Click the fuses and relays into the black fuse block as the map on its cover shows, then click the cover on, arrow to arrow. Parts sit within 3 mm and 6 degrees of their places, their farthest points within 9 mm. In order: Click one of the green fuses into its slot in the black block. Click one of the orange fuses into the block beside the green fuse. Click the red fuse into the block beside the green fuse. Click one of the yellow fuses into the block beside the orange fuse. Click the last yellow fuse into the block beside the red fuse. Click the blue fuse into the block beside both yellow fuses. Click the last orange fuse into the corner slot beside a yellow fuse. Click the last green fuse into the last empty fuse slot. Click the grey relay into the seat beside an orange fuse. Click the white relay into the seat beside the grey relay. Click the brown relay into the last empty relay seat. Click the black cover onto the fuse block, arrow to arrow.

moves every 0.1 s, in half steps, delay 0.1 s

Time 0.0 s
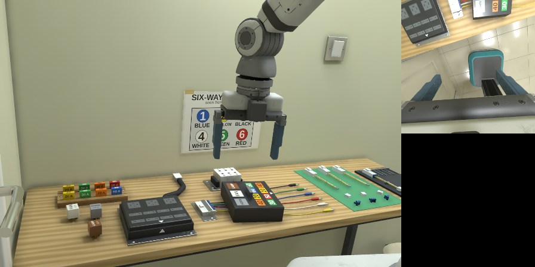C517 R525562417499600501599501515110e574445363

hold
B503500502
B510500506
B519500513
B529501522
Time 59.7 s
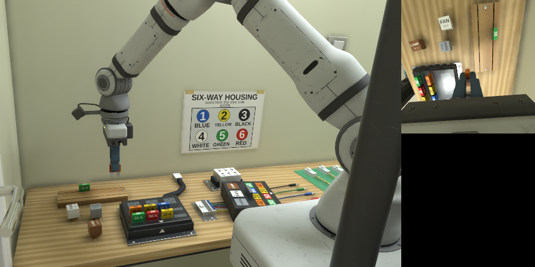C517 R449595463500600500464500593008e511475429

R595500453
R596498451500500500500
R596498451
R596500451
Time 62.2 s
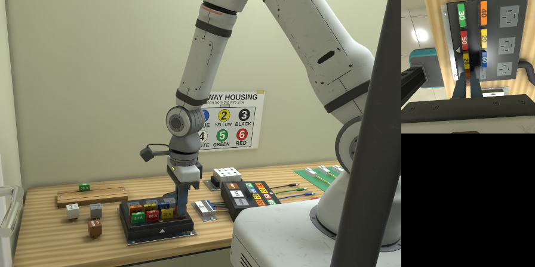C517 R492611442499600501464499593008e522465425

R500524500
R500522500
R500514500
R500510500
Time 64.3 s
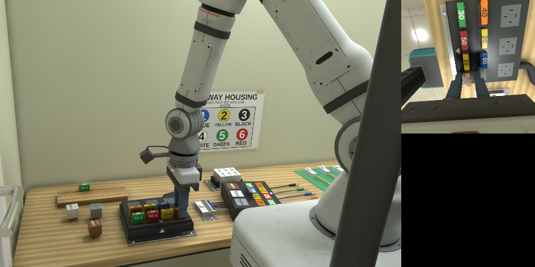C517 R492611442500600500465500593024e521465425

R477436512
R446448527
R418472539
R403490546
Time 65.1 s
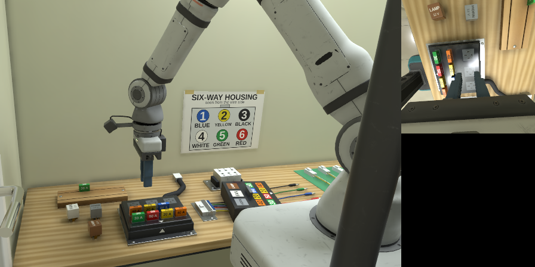C517 R464598455500600500464500593024e516470426

R402500548
R402500548
R401502550
R402504548
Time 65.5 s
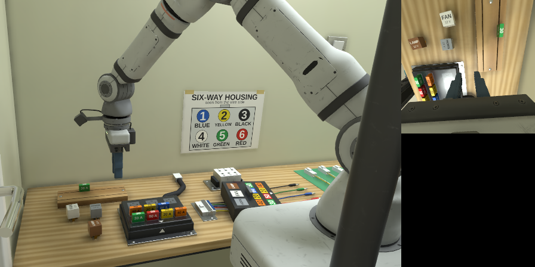C517 R444598465500600500464500593024e506482431

R405510547
R418530539
R438550529
R465550517
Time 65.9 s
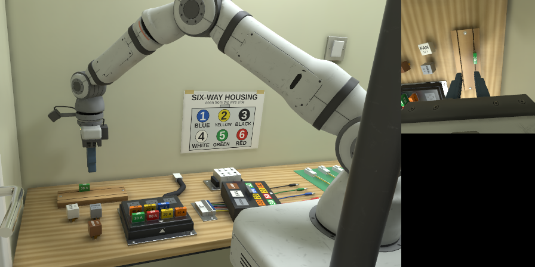C517 R427601473500600500464500593024e498496435

R485538506
R497518501
R501508498500500500500
hold
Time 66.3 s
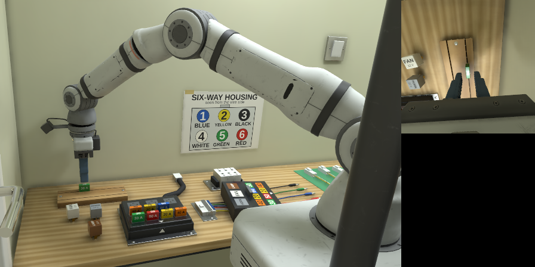C517 R423609475500600500464500593024e494505437

hold
R500504500
R500512500
R500524500
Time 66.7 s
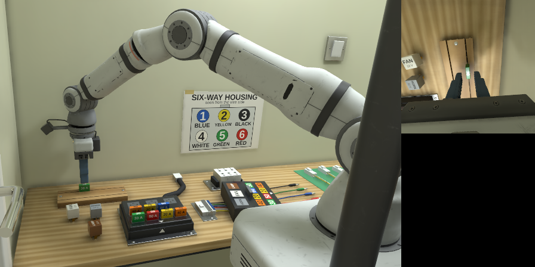C517 R423611475500600500464500593024e494506437

R500532500
R500528500
R500520500
R500508500
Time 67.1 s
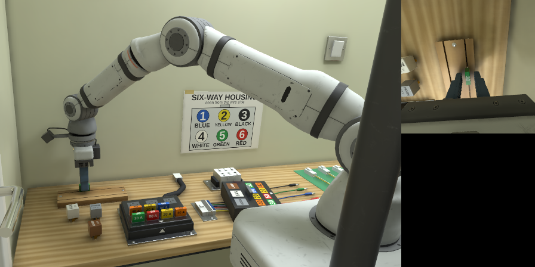C517 R423616475500600500464500593024e493509437

hold
hold
R501500498500500500476
hold
hold
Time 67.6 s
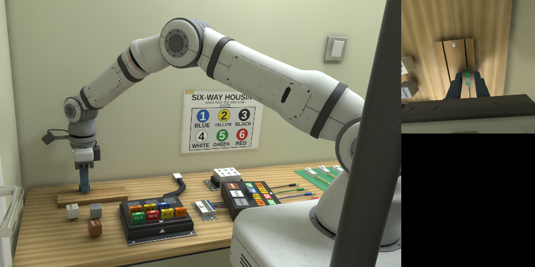C517 R423617475500600500464500593023e493509437

hold
hold
hold
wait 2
R500484500
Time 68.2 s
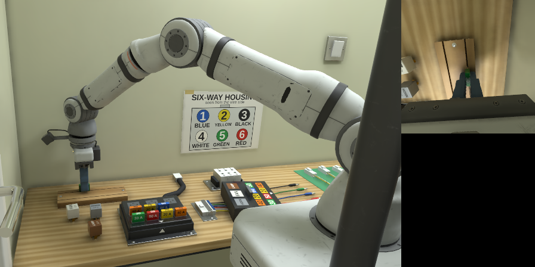C517 R423617475500600500464500593008e493509437

R500464500
R503434499
R512416495
R535410487
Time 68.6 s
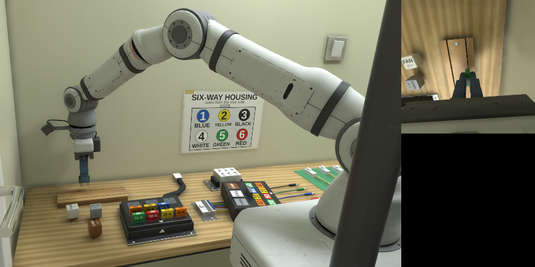C517 R423607475500600500464500593008e494505437

R561422477
R586450466
R600478460
R609496458
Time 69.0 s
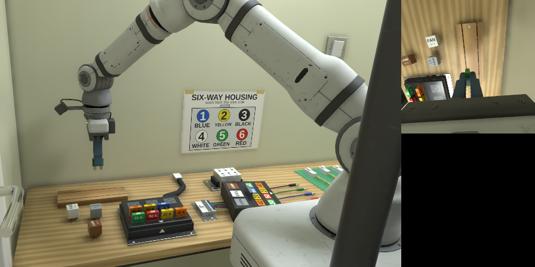C517 R437594470500600500464500593008e503486433

R609500458500500500500
R609500458
R609500458
R609498458
